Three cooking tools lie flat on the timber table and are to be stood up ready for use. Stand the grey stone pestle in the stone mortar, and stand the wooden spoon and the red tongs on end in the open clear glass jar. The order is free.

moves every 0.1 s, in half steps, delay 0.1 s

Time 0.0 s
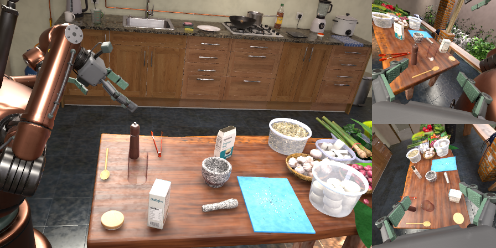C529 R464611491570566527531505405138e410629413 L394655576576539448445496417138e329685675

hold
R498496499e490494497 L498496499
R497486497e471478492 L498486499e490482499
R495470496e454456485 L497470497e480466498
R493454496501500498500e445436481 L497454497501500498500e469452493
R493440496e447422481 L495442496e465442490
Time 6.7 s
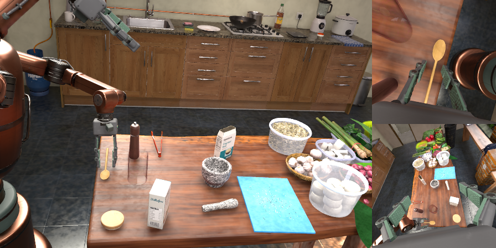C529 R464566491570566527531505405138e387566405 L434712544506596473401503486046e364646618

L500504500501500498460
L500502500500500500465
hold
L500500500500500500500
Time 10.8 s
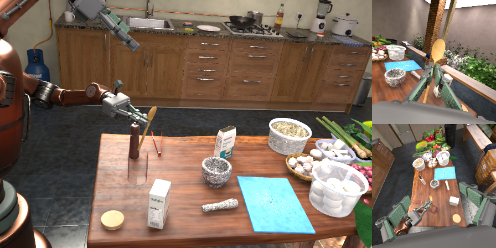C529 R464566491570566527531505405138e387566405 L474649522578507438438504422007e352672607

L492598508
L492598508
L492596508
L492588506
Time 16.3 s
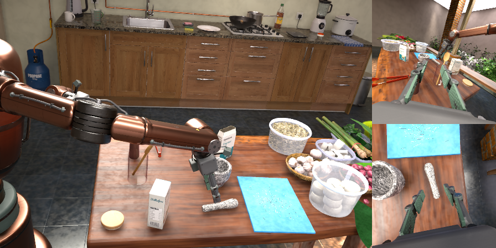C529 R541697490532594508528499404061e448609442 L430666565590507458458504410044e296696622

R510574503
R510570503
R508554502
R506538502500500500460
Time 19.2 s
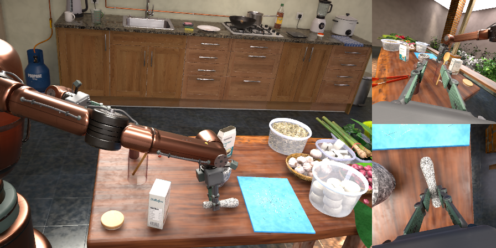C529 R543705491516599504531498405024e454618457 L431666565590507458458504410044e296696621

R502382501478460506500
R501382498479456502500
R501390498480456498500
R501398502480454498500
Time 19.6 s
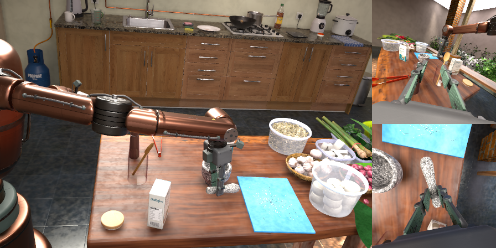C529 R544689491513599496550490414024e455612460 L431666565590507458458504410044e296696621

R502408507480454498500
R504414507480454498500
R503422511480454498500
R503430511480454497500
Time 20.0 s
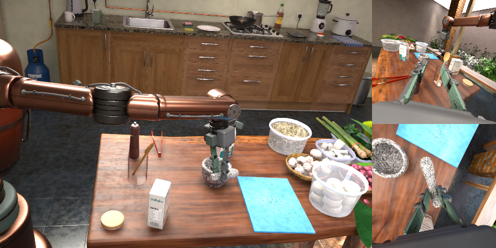C529 R544675492516598488570481431024e456604462 L431666565590507458458504410044e296696622

R504436516480454497500
R506442516480454498500
R505450520480454498500
R506456522480454498500
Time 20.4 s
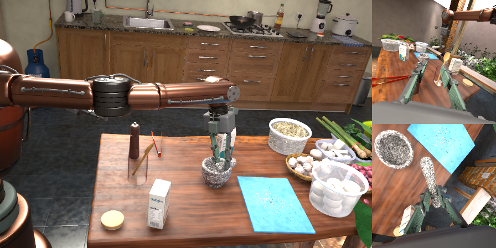C529 R545665494521596482585473454024e455598463 L431666565590507458458504410044e296696622

R507464527482454499500
R507468527482456499500
R508470529482456497500
R508474529480454497500
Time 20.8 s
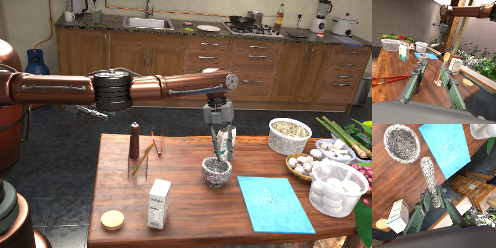C529 R546660498526594477593469481024e456595466 L431666565590507458458504410044e296696622

R510478532480454497500
R509486534482454499500
R509492534482454499500
R511494536482454499500
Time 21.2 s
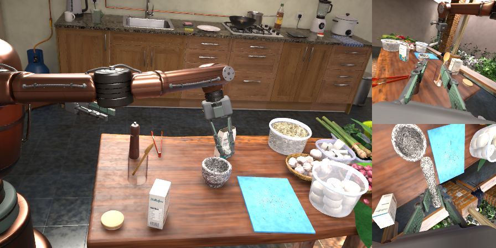C529 R548657503534591474594468509024e456594468 L431666565590507458458504410044e296696622

R511496536480454497500
R510498540480454497500
R510504540480454498500e503496518
R511508543482454499500e503498518
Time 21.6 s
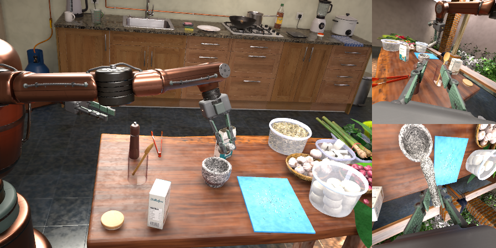C529 R550657510542587474587470540024e456593471 L431666565590507458458504410044e296696622

R511512543482454499500e503498518
R512514545482454499500
R513514543480454498500
R512516545480454498500
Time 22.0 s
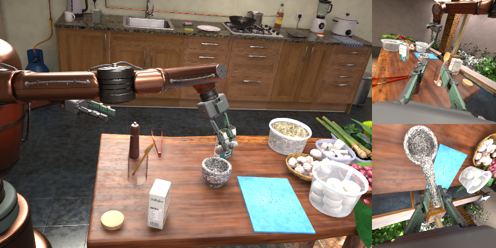C529 R552660516548584476575475561024e456593473 L431667565590507458458504410044e296696622

R512518545480454498500
R512520545482454499500
R512518545482456499500
R511518543484458498500
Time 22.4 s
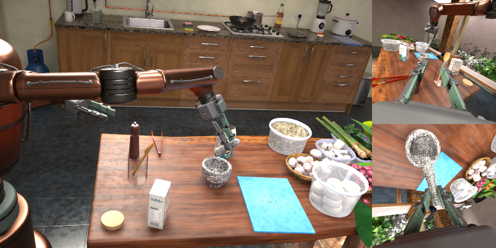C529 R555663523554581480556482581024e457595476 L431666565590507458458504410044e296696622

R509514536486466498500
R506510524490474499500
hold
hold
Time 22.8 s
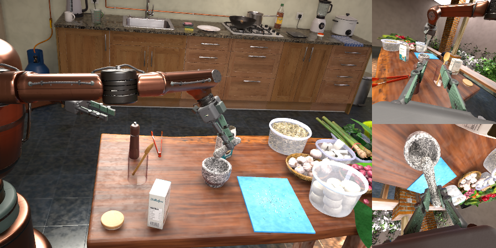C529 R556666529559580484539489591024e458597478 L431666565590507458458504410044e296696622

hold
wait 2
R498496499498500499500
R498504499499500502500
R498520499501498504500
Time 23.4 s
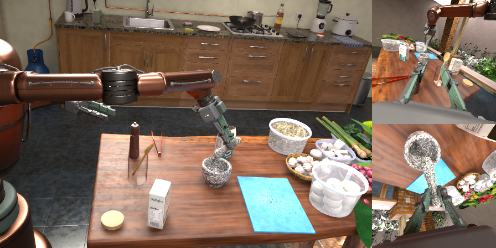C529 R556666529559579484539490592024e458597478 L431666565590507458458504410044e296696622

R500546500502498507500
R505574497503500505500
R507590496503500505500
R508594494
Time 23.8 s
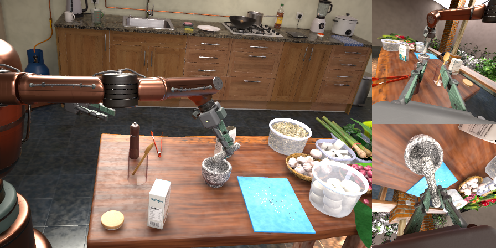C529 R557676529556582485539490592024e458603480 L431666565590507458458504410044e296696622

R506580493
R504558495
R502534499
R500516500
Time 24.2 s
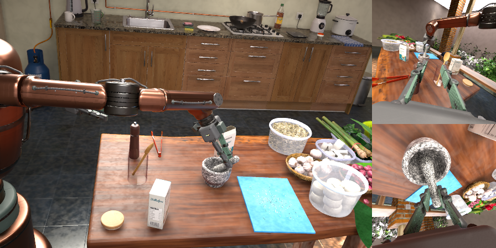C529 R558687528555582486539490592024e459608482 L431666565590507458458504410044e296696622

R500506500499500502527
R498500499
hold
hold
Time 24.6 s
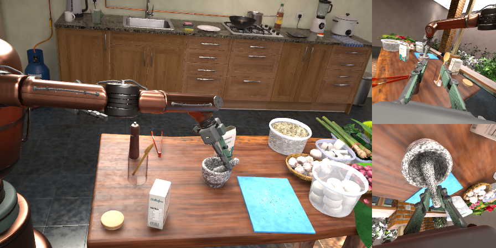C529 R558689528555582486539490592024e459610483 L431666565590507458458504410044e296696622

hold
hold
hold
hold
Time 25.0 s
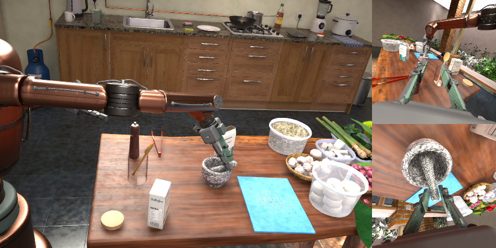C529 R558689528555582486539490592034e459610483 L430666565590507458458504410044e296696622

hold
hold
hold
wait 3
R501498498
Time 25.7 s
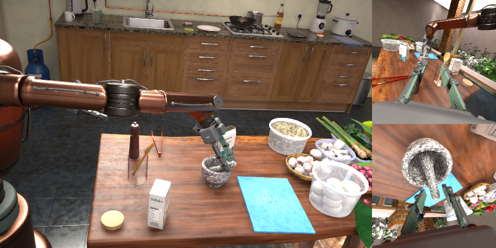C529 R558689528555582486539490592051e459610483 L430666565590507458458504410044e296696622

hold
hold
R498498499
hold
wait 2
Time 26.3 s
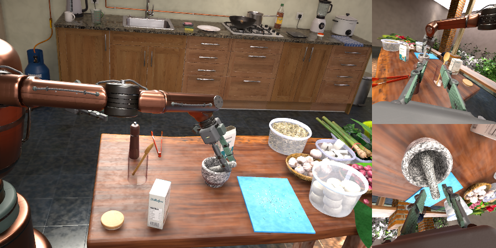C529 R558689528555582486539490592051e459609483 L430666565590507458458504410044e296696622

R496490501
R489478503
R478454506
R466436509502500501500
R453428520503504503500
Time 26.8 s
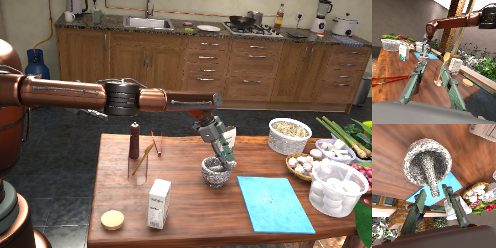C529 R557686528555582486539490592051e459607481 L431666565590507458458504410044e296696622

R441436531507508506526
R431454555511514511500
R421474574519520516500
R412488592523526521500
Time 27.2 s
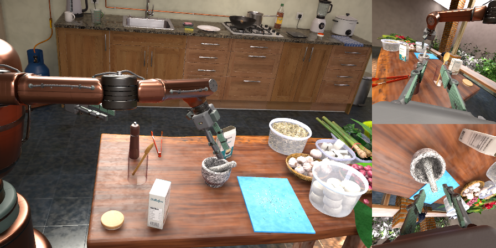C529 R547675534552585487543487589063e458600478 L430666565590507458458504410044e296696622

R405498602525532523500
R402502608527534524500
R401506609528534526500
R402510608528532526500
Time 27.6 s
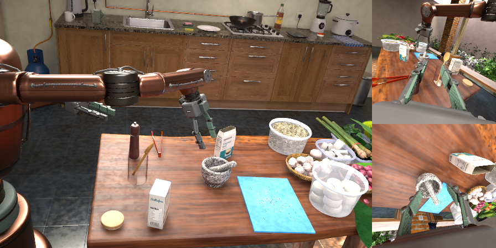C529 R532674550539592492560482578077e458600485 L430666565590507458458504410044e296696622

R402510608528532526500
R402510608528532525500
R403510610528534525500
R404510608528534525500e498516539
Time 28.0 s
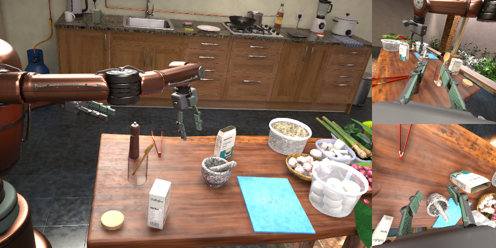C529 R518676566526596500574480565077e458602490 L430666565590507458458504410044e296696622

R406512607528534526500e496518536
R408516605528532526500
R409522603528532525500
R414530599528532525500
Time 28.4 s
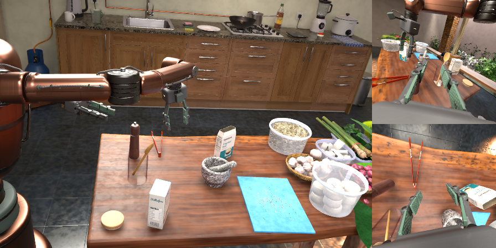C529 R503678583514598511587483546077e458605497 L430666565590507458458504410044e296696622

R420540592528532525500
R433552583528532525500
R445564572527530524500
R465564551524524519500
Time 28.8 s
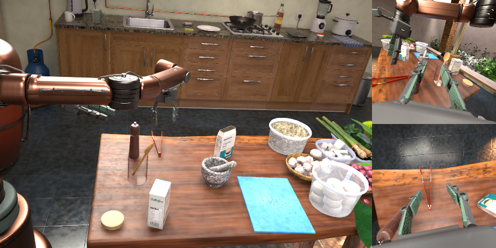C529 R488685600502596526596491525077e457615502 L430666565590507458458504410044e296696622

R479554531517518513500
R492534514510510507500
R496516505
hold
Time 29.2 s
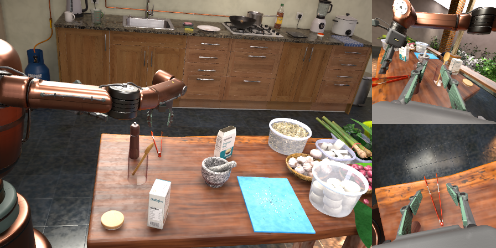C529 R485693605498594534599496515077e457620502 L430666565590507458458504410044e296696622

hold
hold
hold
R499514502498500499500
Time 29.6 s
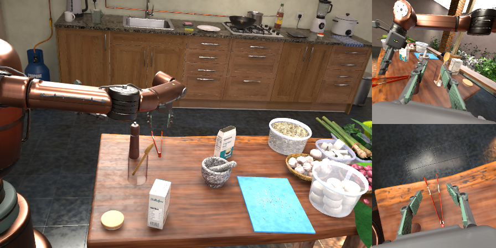C529 R485694606498594535599497514077e457621501 L430666565590507458458504410044e296696622

R498530506496500499500
R497554510494500498500
R496568513492500498500
R496574513
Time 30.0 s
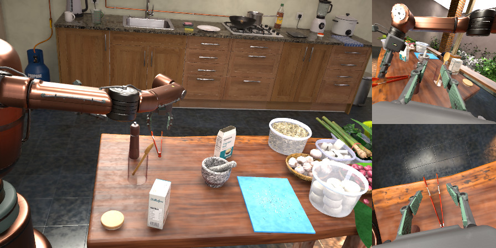C529 R485699607498594533599497515077e456622503 L430666565590507458458504410044e296696622

R499568512
R499554510
R500538506500500500460
R499524502500502500460
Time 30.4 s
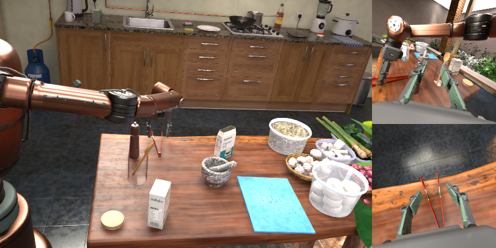C529 R484710609499595531599497515077e454628509 L430666565590507458458504410044e296696622

R499512502500500500460
R499504502500500500460
R500500500500500500460
R500498500500500500460
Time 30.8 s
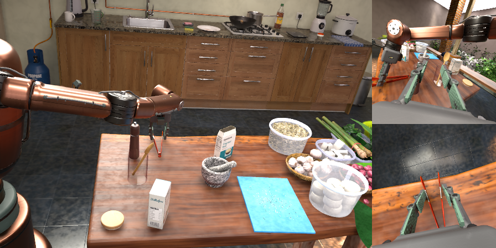C529 R484712609498595531599497515049e453630510 L430666565590507458458504410044e296696622

R500498500500500500490
R500498500500500500490
R500498500500500500490
R500498500500500500490
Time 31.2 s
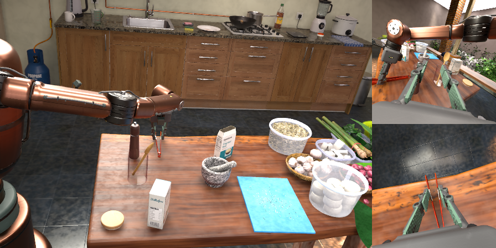C529 R485712609498595531599497514028e453630510 L430666565590507458458504410044e296696622

R498498499500500500490
R498498499500500500490
R498498499501500498490
R500500500501500498492
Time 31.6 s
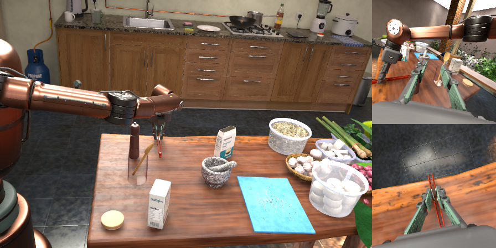C529 R484712609498595531599497514013e453630510 L430666565590507458458504410044e296696622

R500500500500500500494
R500500500500500500495
R500492500502500501500
R500476500504502499500
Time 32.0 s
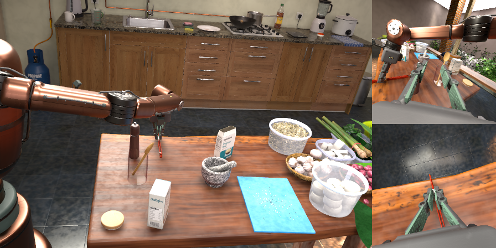C529 R484712609499595531599497514007e453630510 L430666565590507458458504410044e296696622

R499452498509502498500
R497422495515502498500
R496398484521504498500
R493380473530506498500
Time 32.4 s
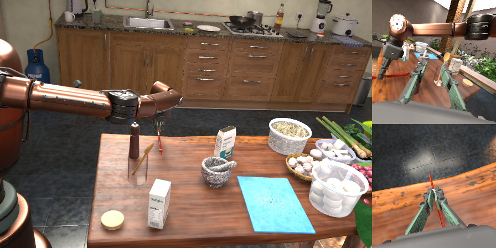C529 R484702609500593538599494513006e456626502 L430666565590507458458504410044e296696622

R488370459537506496500
R484366452541508495500
R480364445543508495500
R478368438545508496500e489458345
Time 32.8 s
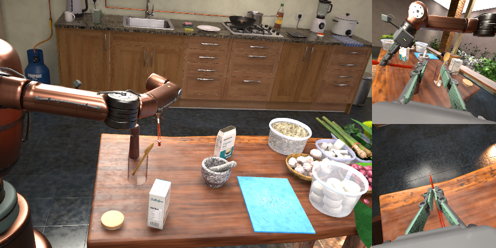C529 R482681602506582557599489506006e458618480 L430666565590507458457504410044e296696622

R478374431547508496500e477460344
R475382425549508495500
R475392418549508495500
R472402413549508495500
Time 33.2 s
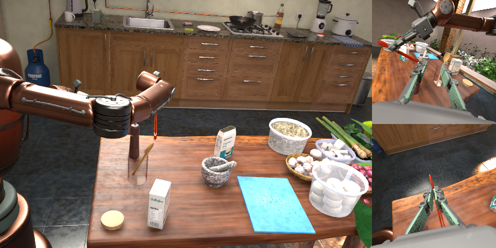C529 R479662590511564576599485498006e454612455 L430666565590507458457504410044e295695622

R475418416545508494500
R477436427538506496500
R480452438532504496500
R483462448528504497500
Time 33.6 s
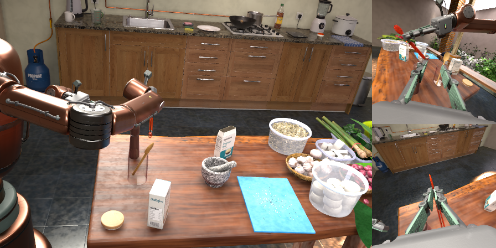C529 R475651578516547587598484491006e446609438 L430666565590507458457504410044e295695622

R485470448526504497500
R485476450526504497500
R485480448524504496500
R487480449524504496500
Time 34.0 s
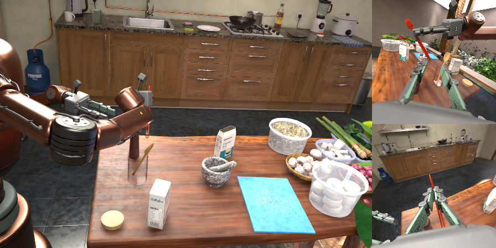C529 R472646570518534592598484487006e439613426 L430666565590507458457504410044e295695622

R485480444526506497500
R480480430530506496500
R476480414537508496500
R475482397541508495500e347694445
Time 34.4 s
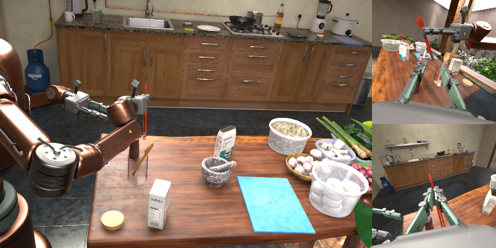C529 R469643561521520596597484482006e429628416 L430666565590507458457504410044e295695622

R472486384545510494500e319702464
R468490377545510494500e299698490
R466492376548510493500e290690523
R469494394541508493500e320654541
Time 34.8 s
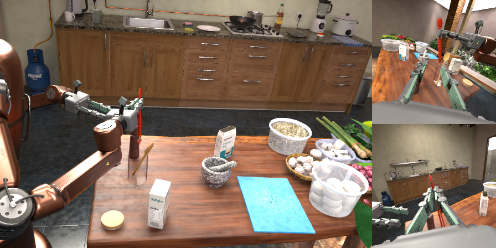C529 R465640542527496596595487473006e402659408 L430666565590507458457504410044e296695622

R474496420533506495500e365608545
R484498454
R491498479511500499500
hold
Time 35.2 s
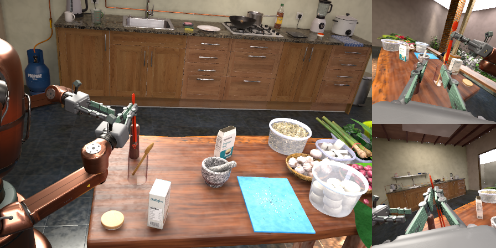C529 R461640529530480593594489468006e377679414 L430666565590507458458504410044e296695622

hold
hold
hold
hold
R499500502
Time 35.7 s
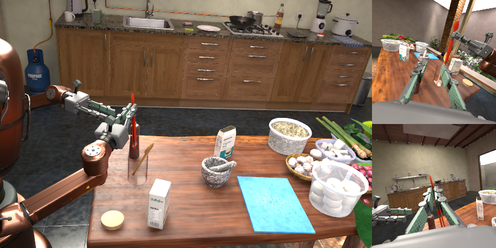C529 R461640528529478593594490468006e376680415 L430666565590507458458504410044e295695622

R499500504
hold
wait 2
R499514498
R501532496
